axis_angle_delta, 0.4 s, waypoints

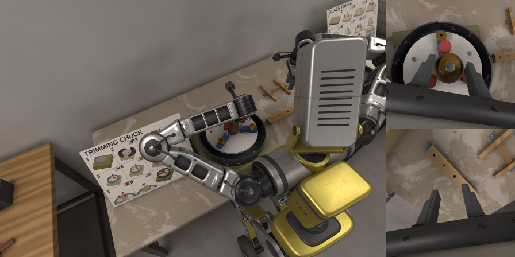R 378 -244 223, 0 0 -100, 87 -49 0, 38. L 333 87 267, 56 -19 -81, -32 -95 0, 51. Base. Camera -109 385 895, 57 -16 -80, -42 -90 -12

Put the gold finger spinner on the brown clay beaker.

left position: 0.0 0.0 2.1
base: 0.0 0.0 0.0
